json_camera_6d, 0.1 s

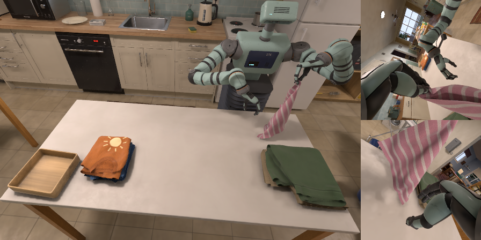R 377 -50 998, 8 77 63, 75 36 -55, 45, tips 13 11 105, 17 69 105, 3 68 105. L 539 -179 861, -29 88 38, 96 25 15, 0, tips 11 -35 105, 18 -38 104, 3 -37 105. Base. Camera 1610, 2 -72 -70
{"right": {"position": [0.377, -0.050, 0.998], "rotation": [0.652, -0.517, 0.555, 0.754, 0.364, -0.547], "gripper": 0.045, "thumb": [0.013, 0.011, 0.105], "index": [0.017, 0.069, 0.105], "middle": [0.003, 0.068, 0.105]}, "left": {"position": [0.539, -0.179, 0.861], "rotation": [-0.039, -0.409, 0.912, 0.955, 0.252, 0.154], "gripper": 0.000, "thumb": [0.011, -0.035, 0.105], "index": [0.018, -0.038, 0.104], "middle": [0.003, -0.037, 0.105]}, "base": [0.000, 0.000, 0.000]}

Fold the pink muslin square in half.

{"right": {"position": [0.377, -0.050, 0.997], "rotation": [0.652, -0.517, 0.555, 0.754, 0.364, -0.547], "gripper": 0.045, "thumb": [0.013, 0.011, 0.105], "index": [0.017, 0.068, 0.105], "middle": [0.004, 0.069, 0.105]}, "left": {"position": [0.538, -0.197, 0.838], "rotation": [-0.052, -0.405, 0.913, 0.945, 0.277, 0.177], "gripper": 0.000, "thumb": [0.018, -0.069, 0.084], "index": [0.015, -0.017, 0.091], "middle": [0.005, -0.027, 0.098]}, "base": [0.000, 0.000, 0.000]}
